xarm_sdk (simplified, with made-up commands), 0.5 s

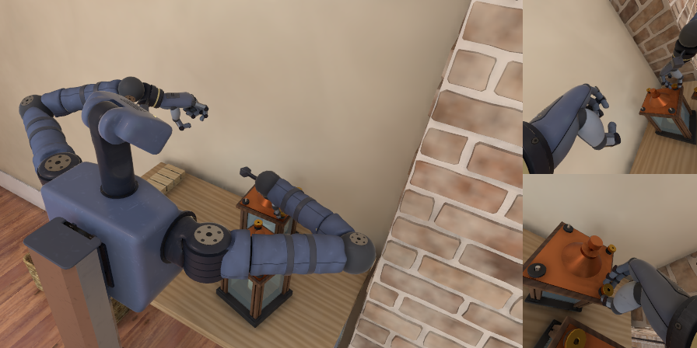R 490 -206 1072, 5 0 -100, 98 -17 5, 18, tips 15 31 124, 24 64 126, 6 64 125, -10 41 57, -22 41 51. L 480 115 1282, 33 -34 -88, -62 63 -47, 18, tips 17 -24 106, 17 -70 108, 6 -44 74, -10 -40 66, -21 -39 60. Base. Camera -450 -606 1994, 71 36 -61, 51 -86 7
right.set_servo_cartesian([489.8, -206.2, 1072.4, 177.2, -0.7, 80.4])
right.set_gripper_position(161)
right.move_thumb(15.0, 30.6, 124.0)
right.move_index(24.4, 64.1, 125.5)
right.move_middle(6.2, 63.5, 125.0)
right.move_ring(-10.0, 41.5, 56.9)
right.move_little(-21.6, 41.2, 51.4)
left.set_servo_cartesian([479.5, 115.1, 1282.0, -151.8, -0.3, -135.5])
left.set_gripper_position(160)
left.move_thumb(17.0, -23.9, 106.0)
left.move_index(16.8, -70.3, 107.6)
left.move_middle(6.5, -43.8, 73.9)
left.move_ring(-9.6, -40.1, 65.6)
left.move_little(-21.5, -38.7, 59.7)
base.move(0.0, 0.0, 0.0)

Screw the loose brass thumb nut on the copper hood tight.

right.set_servo_cartesian([489.3, -205.4, 1073.1, 176.8, -0.2, 61.8])
right.set_gripper_position(25)
right.move_thumb(18.4, 46.4, 118.9)
right.move_index(22.3, 52.9, 121.4)
right.move_middle(6.2, 56.4, 122.0)
right.move_ring(-10.0, 42.5, 55.8)
right.move_little(-21.4, 41.7, 51.1)
left.set_servo_cartesian([479.5, 115.7, 1281.6, -151.8, -0.3, -135.5])
left.move_thumb(17.0, -23.3, 106.2)
left.move_index(16.7, -70.6, 107.6)
left.move_middle(6.5, -43.4, 73.8)
left.move_ring(-9.6, -40.1, 65.7)
left.move_little(-20.9, -38.9, 59.2)
